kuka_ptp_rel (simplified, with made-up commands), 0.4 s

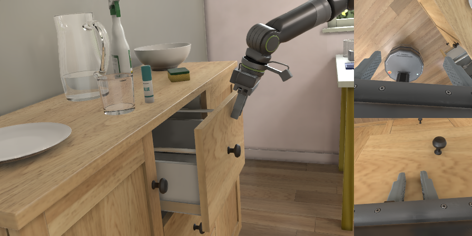R joints -33 31 106 12 -58 52, 235 -465 181, 27 -25 -93, 69 72 0, 26. L joints 66 -19 52 0 -115 30, 609 -65 497, 0 0 -100, 0 -100 0, 110. Torso joints 858. Camera 725 379 462, -33 -90 -28, -92 37 -9

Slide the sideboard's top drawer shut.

R: PTP_REL {A1 6.63, A2 2.56, A3 -9.15, A4 -3.20, A5 7.04, A6 2.01}
L: PTP_REL {A1 -0.15, A2 -0.03, A3 0.32, A4 -0.09, A5 -0.17, A6 -0.07}
